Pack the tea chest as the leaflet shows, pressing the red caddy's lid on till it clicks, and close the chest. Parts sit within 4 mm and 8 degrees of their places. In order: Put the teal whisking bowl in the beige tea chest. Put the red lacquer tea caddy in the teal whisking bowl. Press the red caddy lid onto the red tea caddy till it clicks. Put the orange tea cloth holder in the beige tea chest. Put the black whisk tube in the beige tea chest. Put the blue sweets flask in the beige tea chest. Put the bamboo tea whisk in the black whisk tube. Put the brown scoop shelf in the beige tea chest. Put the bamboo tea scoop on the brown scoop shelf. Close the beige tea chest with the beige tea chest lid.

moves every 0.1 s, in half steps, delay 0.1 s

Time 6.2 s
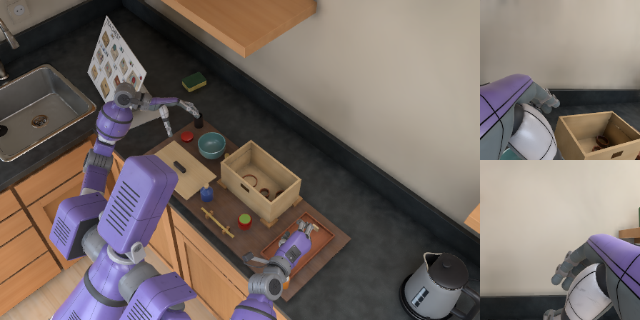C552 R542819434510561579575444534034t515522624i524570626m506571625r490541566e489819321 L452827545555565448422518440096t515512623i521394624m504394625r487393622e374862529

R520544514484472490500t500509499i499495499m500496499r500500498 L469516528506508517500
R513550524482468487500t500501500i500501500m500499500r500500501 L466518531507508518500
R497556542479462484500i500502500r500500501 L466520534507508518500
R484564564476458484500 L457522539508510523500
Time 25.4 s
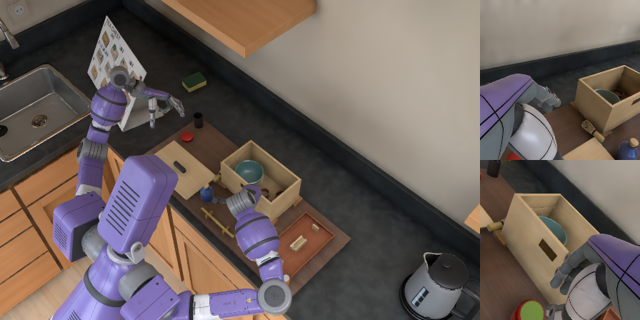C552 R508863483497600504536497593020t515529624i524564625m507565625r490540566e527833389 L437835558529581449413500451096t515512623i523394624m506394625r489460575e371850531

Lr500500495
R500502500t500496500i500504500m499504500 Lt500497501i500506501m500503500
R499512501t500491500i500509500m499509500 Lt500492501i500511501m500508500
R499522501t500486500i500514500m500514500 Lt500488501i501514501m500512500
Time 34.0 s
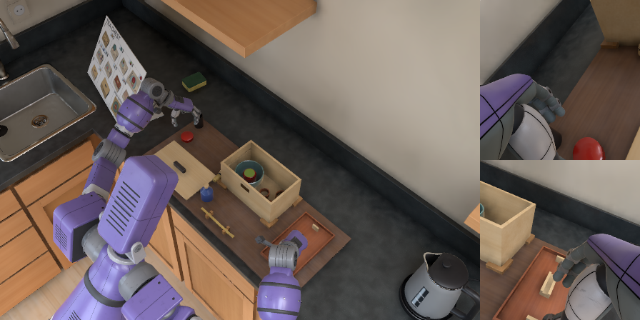C552 R539858438481596522571498570044t515517624i524576625m506577625r490540566e514838341 L449871588500600500403500476064t515492624i524414626m506413625r490460566e385853531

R524524419503514506500
R517516444501510504500
R509508472
hold
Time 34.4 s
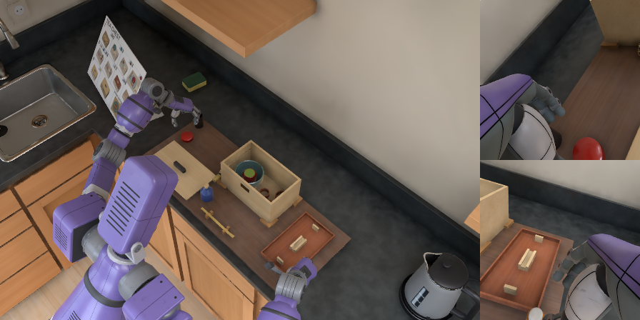C552 R544863421479594527578499563044t515517624i524576625m506577625r490540566e504839328 L449871588500600500403500476064t515492624i524414626m506413625r490460566e385853531

hold
hold
L500520500
L500540500
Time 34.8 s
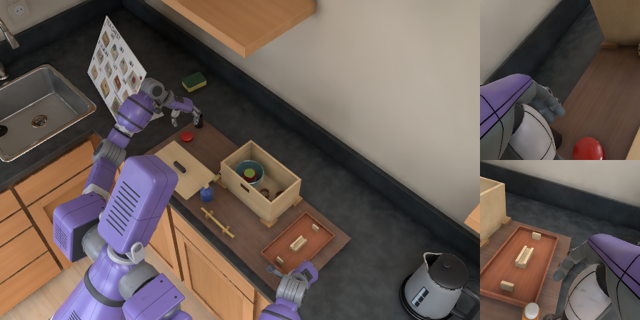C552 R545863420479594526578500563044t515517624i524576625m506577625r490540566e503839327 L449871588500600500403500476064t515492624i524414626m506413625r490460566e385853531

L500556500
L500560500
L500556500
L500548500
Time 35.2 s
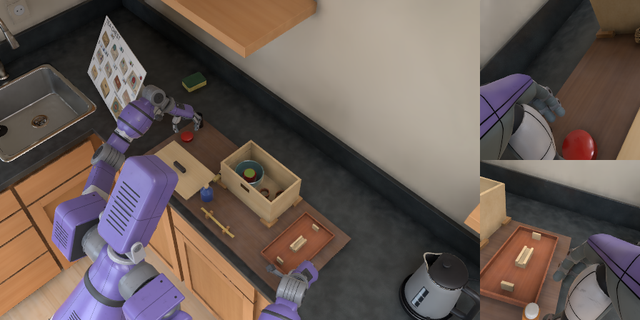C552 R545863420479594526578500563044t515517624i524576625m506577625r490540566e503839327 L449882588500600500403500476064t515492624i524414626m506413625r490460566e383859530

L500540500
L500532500
L500516500
hold
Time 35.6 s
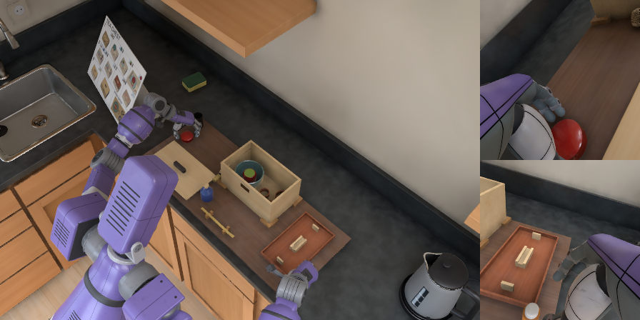C552 R545863420479594526578500563044t515517624i524576625m506577625r490540566e503839327 L449891588500600500403500476064t515492624i524414626m506413625r490460566e382863529

L500500500
hold
Lt500497500i500502500m500503500
Lt500492500i500508500m500508500
Lt500488500i500511500m500512500
Lt500489500i500512500m500512500
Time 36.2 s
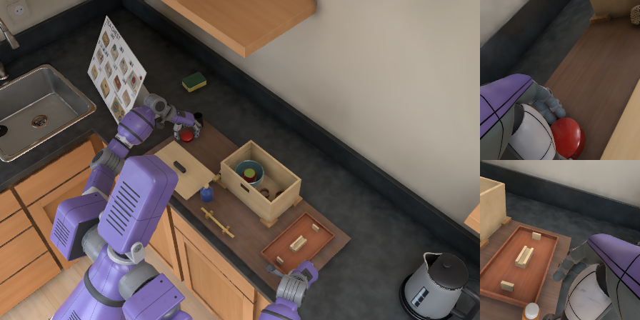C552 R545863420479594526578500563044t515517624i524576625m506577625r490540566e503839327 L449892588500600500403500476053t515487624i524419626m506419625r490460566e382863529

Lt500498500i500503500m500504500
Lt501490498i500503499m500503498r500500499
Lt502478496i499507498m500507497r500500497
Lt502470493i499513497m500512496
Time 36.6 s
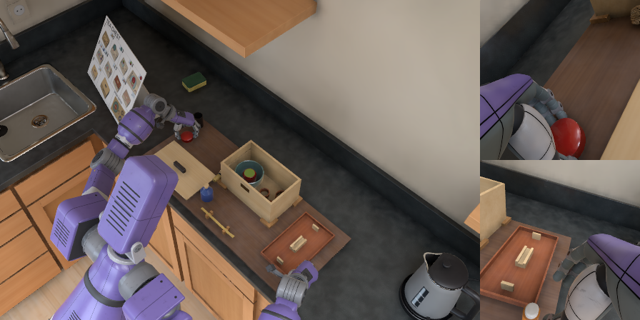C552 R545863420479594526578500563044t515517624i524576625m506577625r490540566e503839327 L448891588500600500403500476047t515485624i524423625m506423625r490460565e382863529

L503496497t501473494r500500497
L511478489t502471493i498516497m500515496r500500497
L524456479e504482504
L544440459500498500500r500499497
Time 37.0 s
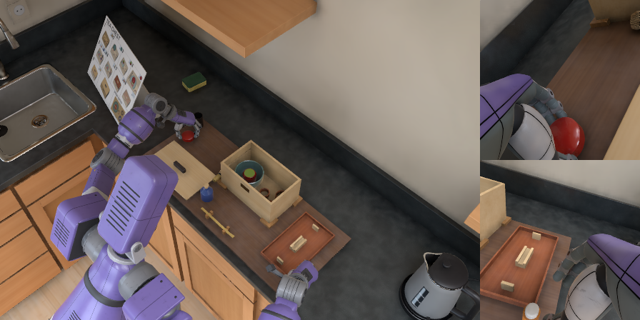C552 R545863420479594526578500563044t515517624i524576625m506577625r490540566e503839327 L450889586500600500403500476046t515483624i524423625m506423625r490460561e382863529

L560434444
L568434438500498500500r500499497
L568434438
L567434439500498500500
